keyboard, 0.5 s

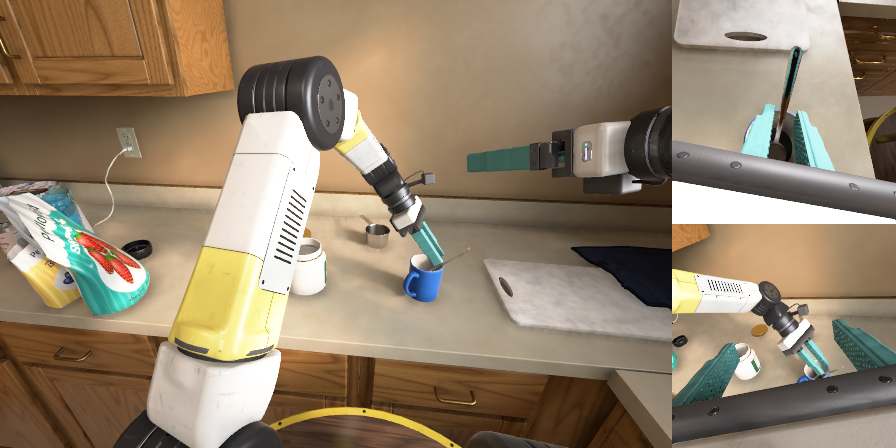R 242 110 415, -32 32 89, 94 0 34, 110. L 240 399 614, 57 79 -23, -37 -1 -93, 24. Camera 518, 0 45 89, 100 0 0

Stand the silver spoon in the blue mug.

L> a17 r54 w6 z76
